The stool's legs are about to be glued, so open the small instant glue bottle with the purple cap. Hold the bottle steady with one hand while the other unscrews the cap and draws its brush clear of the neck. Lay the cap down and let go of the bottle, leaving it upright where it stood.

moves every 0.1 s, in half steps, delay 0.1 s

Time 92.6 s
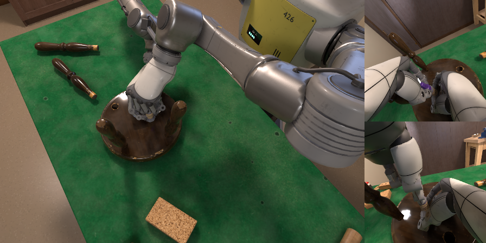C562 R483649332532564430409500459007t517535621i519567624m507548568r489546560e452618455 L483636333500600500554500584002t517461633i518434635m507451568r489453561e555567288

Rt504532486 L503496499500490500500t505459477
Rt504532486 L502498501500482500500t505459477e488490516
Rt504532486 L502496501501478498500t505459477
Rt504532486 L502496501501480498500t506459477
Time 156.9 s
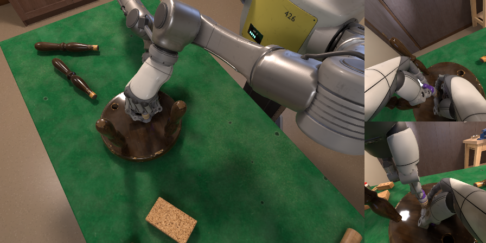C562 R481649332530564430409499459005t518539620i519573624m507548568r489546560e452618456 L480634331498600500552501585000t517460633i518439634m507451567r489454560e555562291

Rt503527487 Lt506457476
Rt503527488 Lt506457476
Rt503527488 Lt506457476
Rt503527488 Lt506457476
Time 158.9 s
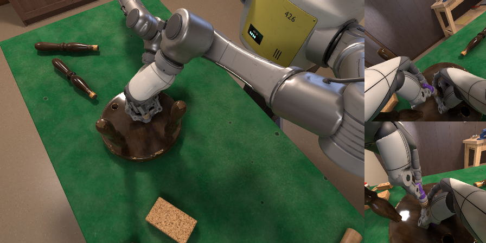C562 R481649332530564430409499459005t518540620i519573624m507548568r489546560e452618456 L480634331498600500583502556000t517460633i517438634m507451567r489454560e564565283

Rt503527487 L501534498t506458476
Rt503527487 Lt506458476
Rt503527487 L501522498t506458476
Rt503527487 L501506498t506458476
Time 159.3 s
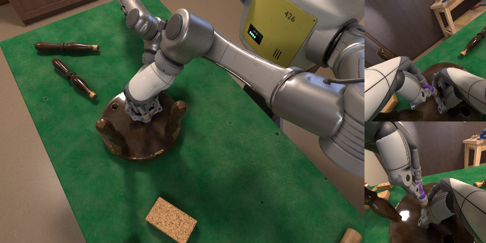C562 R481649332530564430409499459005t518539620i519573624m507548568r489546560e452618456 L480634331498600500583501556000t517459633i517438634m507451567r489454560e564565283

Rt503527487 L501502498t506458476
Rt503527487 L501502498t506458476
Rt503527487 Lt506458476
Rt503527487 Lt506458476
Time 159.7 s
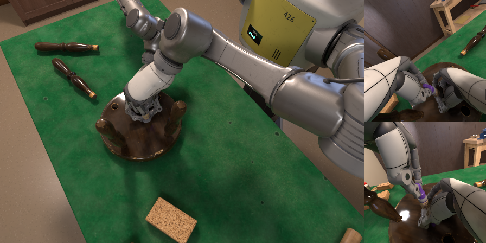C562 R481649332530564430409499460005t518539620i519572624m507548568r489546560e452618455 L480633331500600500583500556000t517459633i517438635m507451567r489454560e564565283

Rt503527487 Lt506459476
Rt503527487 L501498498t506459476
Rt503527487 L501494498t506459476
Rt503527487 L501492498t506459476
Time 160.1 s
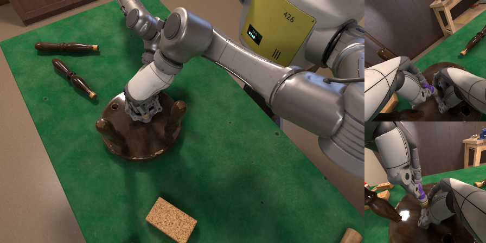C562 R481649332530564430409499459005t518539620i519572624m507548568r489546560e452618455 L480633331500600500583500556000t517459633i517438635m507451567r489454560e564564283

Rt503527487 L500492500500502500500t506459476
Rt503527487 Lt506459476
Rt503527487 Lt506459476
Rt503527487 Lt506459476
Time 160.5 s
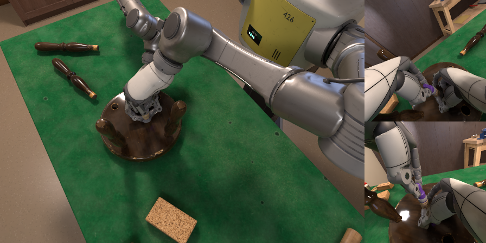C562 R481649332530564430409499460005t518539620i519572624m507548568r489546560e452618455 L480633331500600500583500556000t517459633i517437635m507451567r489454560e564564283

Rt503527487 Lt506459476
Rt503527487 Lt506459476
Rt503527487 Lt506459476
Rt503527487 Lt506459476
Rt503527487 Lt506459476
Rt503527487 L501490498t506459476
Rt503527487 L501486498t506459476
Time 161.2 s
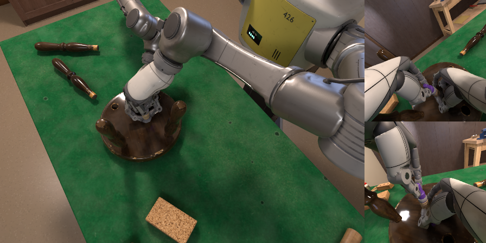C562 R481649332530564430409499460005t518539620i519572624m507548568r489546560e452618455 L480633331500600500583500556000t517459633i517437635m507451567r489454560e564564283

Rt503527487 Lt506459476
Rt503527487 Lt506459476
Rt503527487 Lt506459476
Rt503527487 Lt506459476
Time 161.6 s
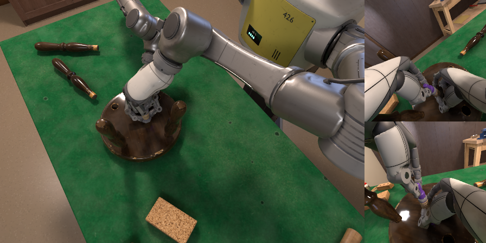C562 R481649332530564430409499460005t518539620i519573624m507548568r489546560e452618455 L480633331500600500583500556000t517459633i517437635m507451567r489454560e564564283

Rt503527487 Lt506459476
Rt503527487 L502484501t506459476
Rt503527487 L502480501t506459476
Rt503527487 Lt506459476
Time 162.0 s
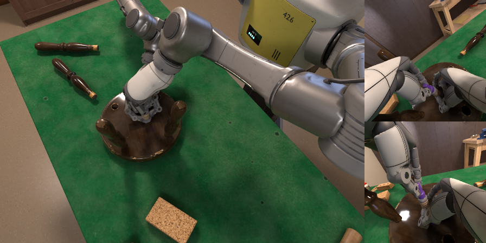C562 R481649332530564430409499460005t518539620i519573624m507548568r489546560e452618455 L480633331500600500583500556000t517459633i517437635m507451567r489454560e564564283

Rt503527487 Lt506458476i510544472
Rt503527488 L502482501t506458476
R504518500t503527488 Lt506458475i510545472
Rt503527488 Lt506458475
